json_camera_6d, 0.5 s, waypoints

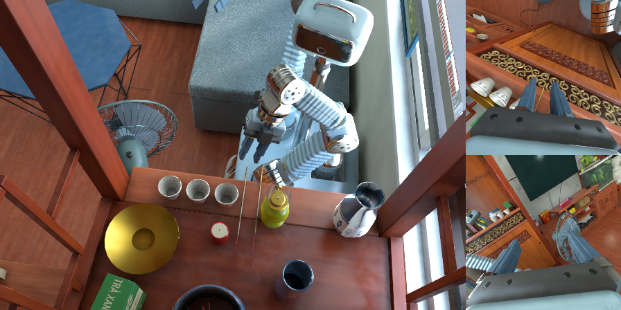R -96 -540 1460, -51 78 -37, -81 -29 51, 94. L 44 0 1059, -34 73 59, 94 24 25, 30. Camera 1966, 1 -49 -87
{"right": {"position": [-0.096, -0.540, 1.460], "rotation": [-0.289, -0.557, -0.779, -0.809, -0.293, 0.510], "gripper": 0.094}, "left": {"position": [0.044, 0.000, 1.059], "rotation": [-0.044, -0.644, 0.764, 0.938, 0.237, 0.254], "gripper": 0.030}}

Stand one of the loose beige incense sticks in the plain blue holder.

{"right": {"position": [-0.096, -0.540, 1.460], "rotation": [-0.289, -0.556, -0.779, -0.809, -0.294, 0.509], "gripper": 0.094}, "left": {"position": [0.066, 0.011, 1.039], "rotation": [0.009, -0.569, 0.822, 0.962, 0.229, 0.147], "gripper": 0.030}}
